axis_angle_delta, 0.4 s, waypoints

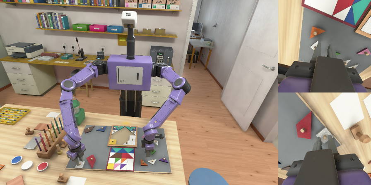R 588 -283 50, 0 0 -100, 87 -50 0, 23. L 521 147 63, 0 -1 -100, -99 -15 0, 23. Base. Camera 1161 67 907, -86 1 -51, -1 100 4

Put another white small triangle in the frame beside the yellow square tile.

right position: 0.0 0.0 0.0
left position: 2.7 3.6 -1.3; rotation: 0.45 -0.50 0.74 0.7
base: 0.0 0.0 0.0
